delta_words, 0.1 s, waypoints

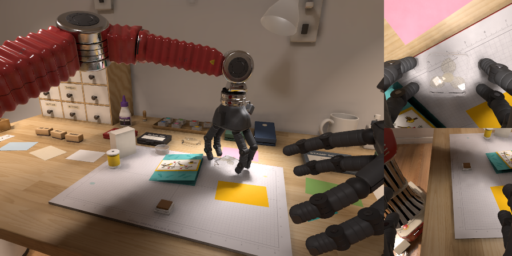R 138 160 245, -81 53 26, 31 0 95, 126, tips 18 -74 147, 18 74 147, -18 74 147, -18 -74 147. L 99 279 549, 0 100 0, 68 0 -73, 75, tips 18 46 146, 18 -46 146, -18 -46 147, -18 46 147. Camera 305, 1 33 94, 100 -2 0

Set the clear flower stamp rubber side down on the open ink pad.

R left 1 tipaway 0t500500500i500500500m500499500r500501499 L right 0 tipaway 0 close 2t500498500i500502500m500501500r500499500
